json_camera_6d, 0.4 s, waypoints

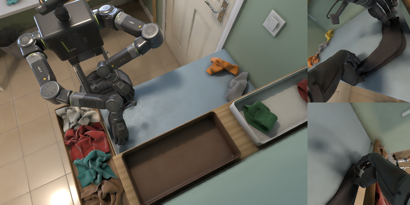R -175 184 1034, -24 52 82, 45 81 -38, 34, tips 15 22 124, 21 71 125, 4 72 125, -12 72 122, -28 74 110. L -170 -30 1130, 6 42 91, -83 -49 28, 38, tips 15 -20 124, 21 -74 126, 4 -73 125, -12 -74 122, -27 -75 110. Base. Camera 1043, -3 -40 -92
{"right": {"position": [-0.175, 0.184, 1.034], "rotation": [0.859, -0.278, 0.430, 0.451, 0.808, -0.379], "gripper": 0.034, "thumb": [0.015, 0.022, 0.124], "index": [0.021, 0.071, 0.125], "middle": [0.004, 0.072, 0.125], "ring": [-0.012, 0.072, 0.122], "little": [-0.028, 0.074, 0.110]}, "left": {"position": [-0.170, -0.030, 1.130], "rotation": [-0.556, 0.769, -0.316, -0.829, -0.485, 0.277], "gripper": 0.038, "thumb": [0.015, -0.020, 0.124], "index": [0.021, -0.074, 0.126], "middle": [0.004, -0.073, 0.125], "ring": [-0.012, -0.074, 0.122], "little": [-0.027, -0.075, 0.110]}, "base": [0.000, 0.000, 0.000]}

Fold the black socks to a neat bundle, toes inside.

{"right": {"position": [-0.174, 0.186, 1.032], "rotation": [0.860, -0.278, 0.428, 0.450, 0.808, -0.380], "gripper": 0.034, "thumb": [0.015, 0.021, 0.125], "index": [0.021, 0.071, 0.125], "middle": [0.004, 0.072, 0.125], "ring": [-0.013, 0.072, 0.121], "little": [-0.028, 0.073, 0.109]}, "left": {"position": [-0.170, -0.030, 1.131], "rotation": [-0.556, 0.769, -0.315, -0.829, -0.486, 0.277], "gripper": 0.038, "thumb": [0.015, -0.021, 0.124], "index": [0.020, -0.074, 0.125], "middle": [0.004, -0.074, 0.125], "ring": [-0.013, -0.074, 0.121], "little": [-0.027, -0.076, 0.110]}, "base": [0.000, 0.000, 0.000]}
